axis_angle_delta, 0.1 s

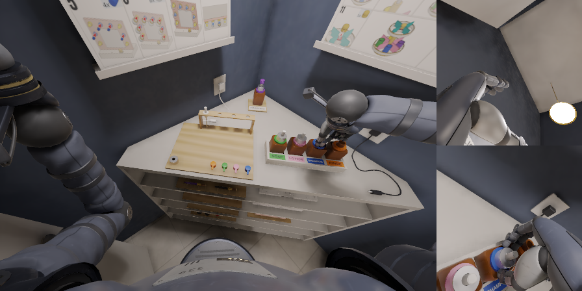R 458 -392 988, 1 -1 -100, 47 -88 1, 35, tips 12 20 124, 24 70 126, 5 70 126, -10 43 56, -22 42 51. L 344 219 1435, 32 -63 70, 20 -68 -71, 96, tips 15 12 123, 21 -106 124, 4 -106 125, -13 -107 122, -28 -104 102. Camera 126 -3 1394, 62 -3 -78, -4 -100 0

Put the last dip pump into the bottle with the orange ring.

right position: 0.0 0.0 0.0; rotation: 0.18 0.37 -0.91 0.1; gripper: 4.0; thumb: 0.3 -0.1 0.0; index: 0.0 0.5 -0.1; middle: 0.1 0.4 -0.1; ring: 0.0 -0.2 0.6; little: 0.0 -0.1 0.4
left position: 0.0 0.0 0.0
